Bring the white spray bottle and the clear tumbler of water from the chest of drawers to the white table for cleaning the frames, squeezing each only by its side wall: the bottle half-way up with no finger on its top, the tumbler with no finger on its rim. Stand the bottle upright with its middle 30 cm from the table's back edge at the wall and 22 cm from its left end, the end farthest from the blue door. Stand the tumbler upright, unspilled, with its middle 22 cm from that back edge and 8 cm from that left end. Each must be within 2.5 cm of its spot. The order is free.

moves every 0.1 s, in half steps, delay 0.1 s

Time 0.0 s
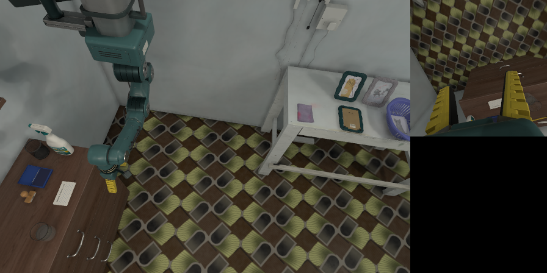C561 R412752339500600500484500401092e431718408

hold
R500504500
R500512500e500512500
R500524500e500526500
R500536500e500536500
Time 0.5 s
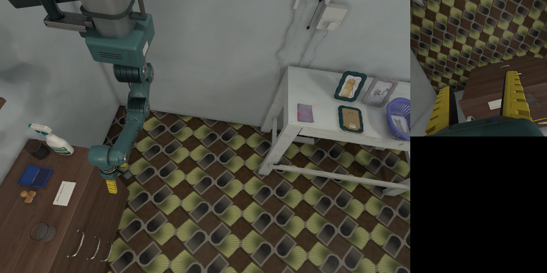C561 R412754339500600500484500401092e431719408

R500546500e500540502
R500550500e500542502
R500542500e500542502
R500540500e500542500
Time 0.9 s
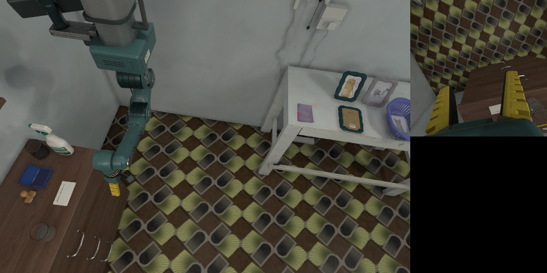C561 R412765339500600500484500401092e431727408

R500542500e500542500
R500542500e500542500
R500540500e500540500
R500538500e500538500
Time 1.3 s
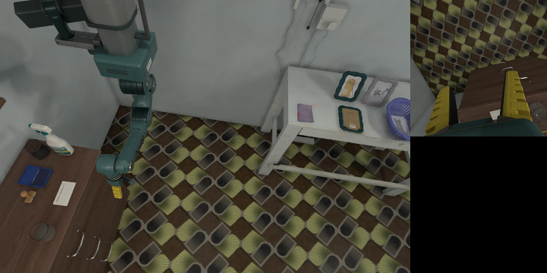C561 R412774339500600500484500401092e431737408

R500538500e500538500
R500538500e500538500
R500534500e500538500
R500536500e500538500
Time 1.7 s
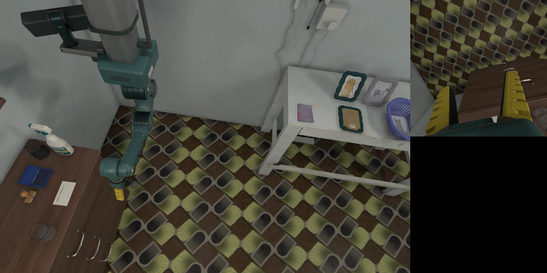C561 R412782339500600500484500401092e431745408

R500538500e500538500
R500538500e500538500
R500536500e500536500
R500532500e500534500
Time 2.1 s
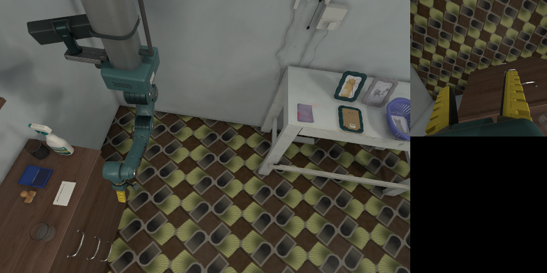C561 R412790339500600500484500401092e431754408

R500522500e500530498
hold
hold
hold
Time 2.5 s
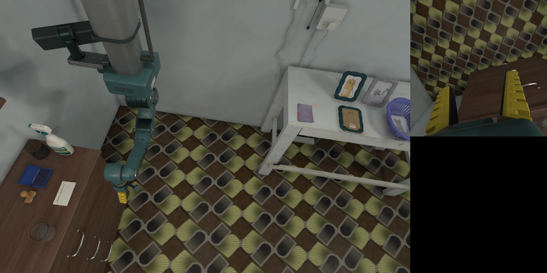C561 R412794339500600500484500401092e431759408

hold
hold
R482504506499494506500e498510508
R462506511497486514500
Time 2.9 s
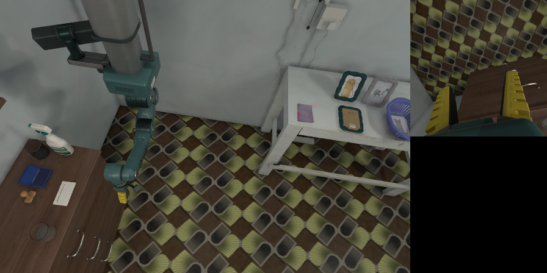C561 R412794339499600500484499401092e431759408

R446506520495480519500
R437506524496476526500
R426508531501472531500
R419508536504466534500
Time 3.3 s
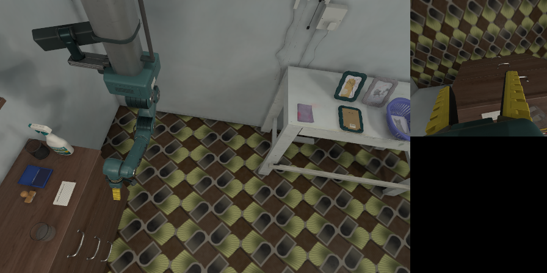C561 R399796344484599496501496400092e431762413

R415504543511462538500
R416502549517460541500
R420500550523460541500
R425496554528462538500
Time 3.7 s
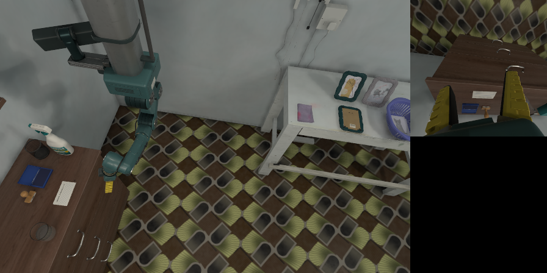C561 R381796354459591496529509405092e432764421

R430494551530464536500
R436494552535464533500
R442492552539466532500
R444490550542468531500
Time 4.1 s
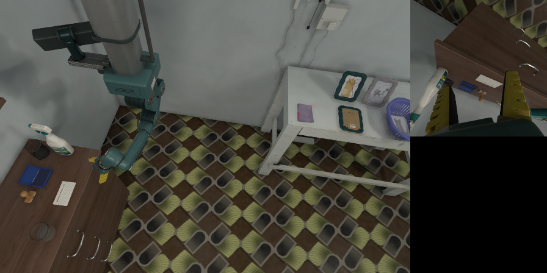C561 R366795365437578502548541422092e434765428

R449490547545468527500
R454490546548470524500
R458490545548472522500
R462490544549472520500
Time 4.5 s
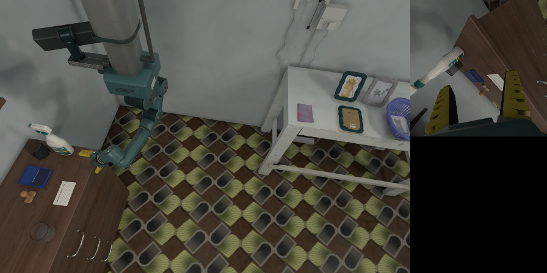C561 R355793376423563510552572454092e437765432

R465490543551474517500
R467490541554476515500
R470490540552476513500
R472490538552478513500
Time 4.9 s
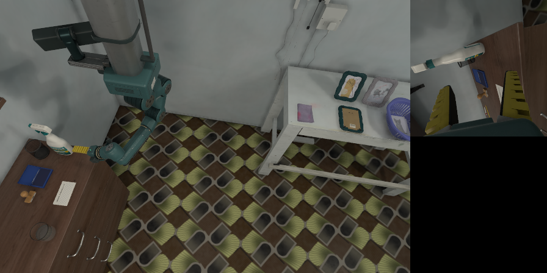C561 R347790385414548516548588497092e440764435

R474492537555478511500
R475492533555480509500
R478492532554480507500
R480494530554480505500
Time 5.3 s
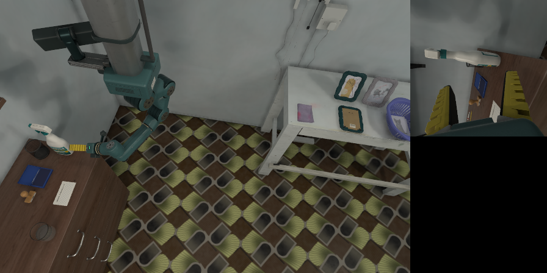C561 R341788393408535518539582541092e444764436

R482494531557482504500
R483496529557484504500
R483498527555484501500
R484498525556484499500
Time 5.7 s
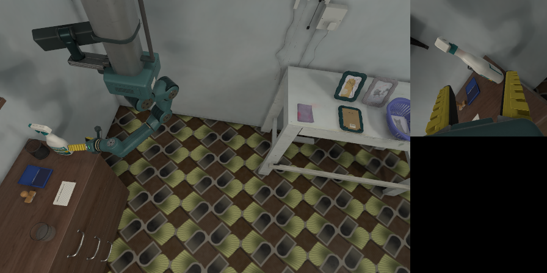C561 R337787400405525518530557576092e448765436

R484498523556484499500
R487500521554484499500
R491502518546486499500
R492500515537488499500
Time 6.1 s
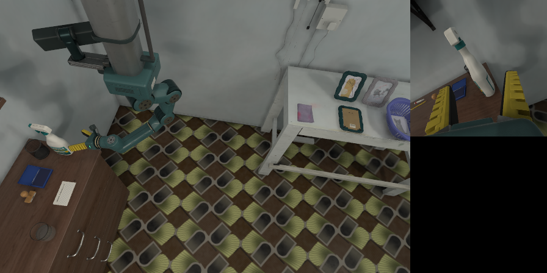C561 R334787405403520516520520596092e452766433

R493502511529492499500
R496502507521496499500
R499500504510498500500
R500500502502498500500
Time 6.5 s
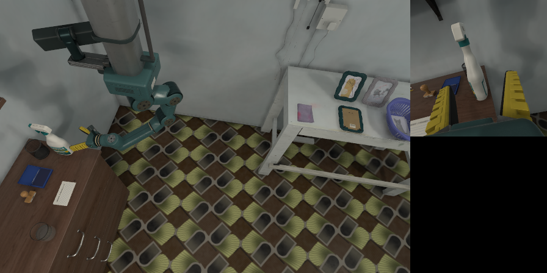C561 R333787407403517515515500599092e454766431

hold
R500498500500500500500
R500498500
hold
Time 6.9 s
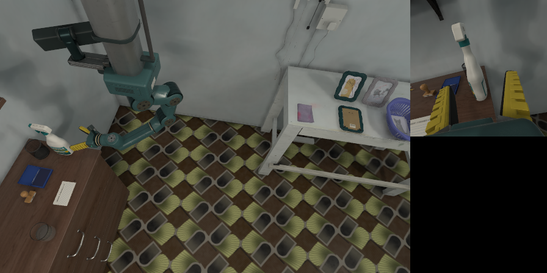C561 R333787407403517514514500599092e454766431

R497502497
R484504496
R469506492
R453510490
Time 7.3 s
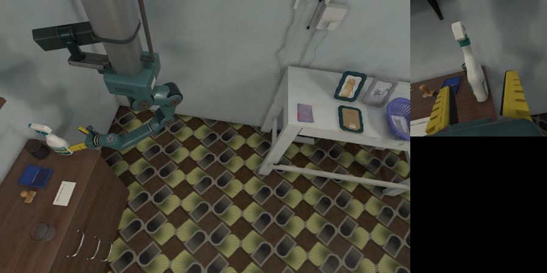C561 R331788406403517514514500599092e453767431

R440510492
R430512493
R426512498
R429508503
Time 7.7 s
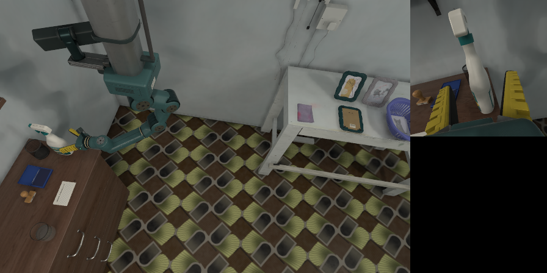C561 R317790405402517514515500599092e442771425

R438506508
R449506508
R457506506
R468504504
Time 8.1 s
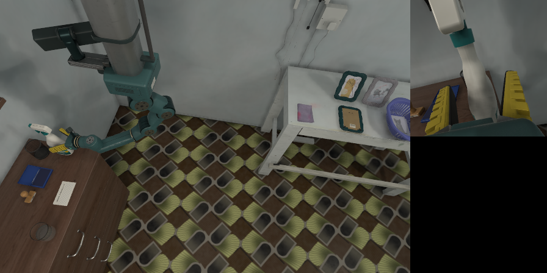C561 R303792406403517514515500599092e430774420

R479504503
hold
R498500501
hold
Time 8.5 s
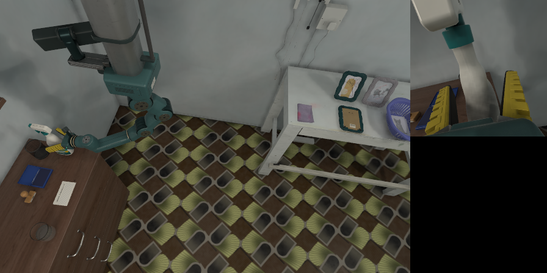C561 R299792407403517514514500599092e426774419

hold
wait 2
R500500498500500500460
R500500498500500500460
R500500500500500500460
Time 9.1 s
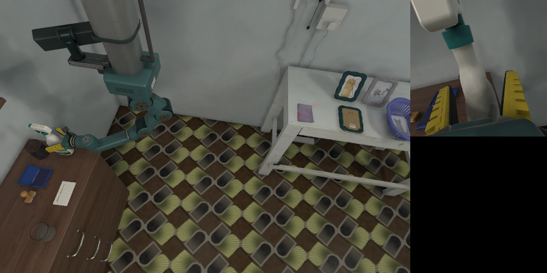C561 R299792407403517514514500599091e426774419

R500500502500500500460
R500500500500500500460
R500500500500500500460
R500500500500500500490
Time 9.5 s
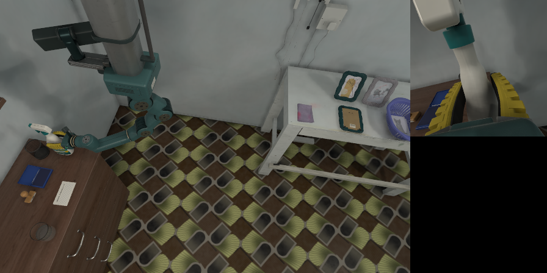C561 R299792407403517514514500599049e426774419

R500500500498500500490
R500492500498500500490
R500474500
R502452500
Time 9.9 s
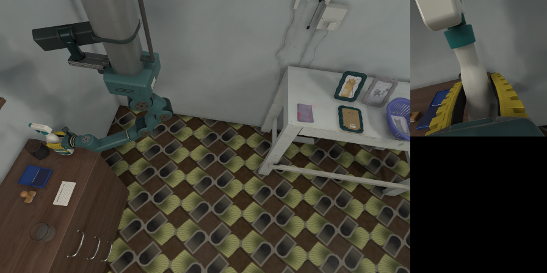C561 R300792407403518514514500599049e426774419

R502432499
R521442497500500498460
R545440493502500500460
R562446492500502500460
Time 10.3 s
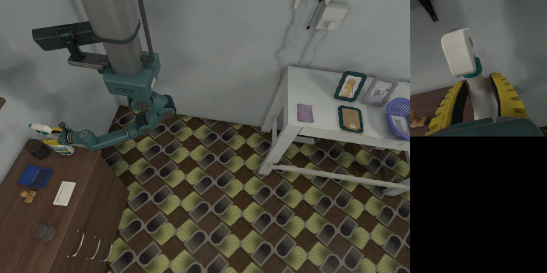C561 R302780406403518514514500599050e428767419

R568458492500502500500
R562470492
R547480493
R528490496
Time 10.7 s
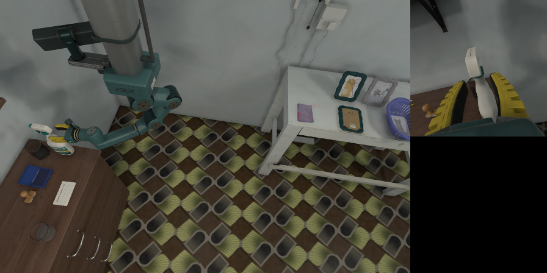C561 R316770404403518514514500599050e440762424

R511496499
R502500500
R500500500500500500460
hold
